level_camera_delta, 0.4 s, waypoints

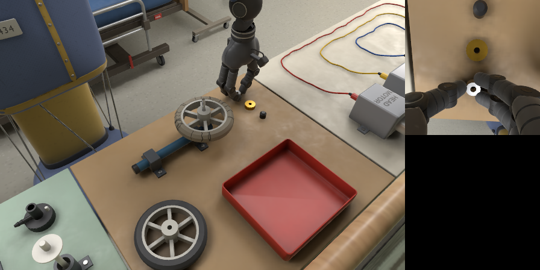R 91 601 699, 0 100 0, -79 0 -61, 11, tips 0 -20 177, 15 11 178, -15 15 179. Camera 1384, -2 75 66, 100 2 0

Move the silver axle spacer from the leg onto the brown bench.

R500500500500500500519t500491500i500514500m500511500
